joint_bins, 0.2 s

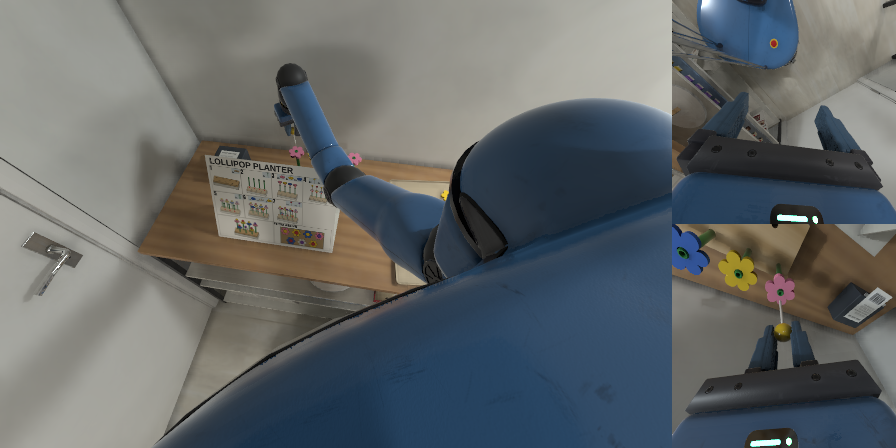R joints 10 47 63 0 -90 -1, 749 -329 261, 34 -5 -94, 15 99 0, 23. L joints -1 -52 143 0 -92 0, 138 215 113, 0 0 -100, 0 100 0, 94. Torso joints 755. Base. Camera 85 -38 864, 41 -29 -87, -58 -82 0

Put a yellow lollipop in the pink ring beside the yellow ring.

128 127 125 128 131 128 1 129 128 128 128 128 127 255 128 128 128 128
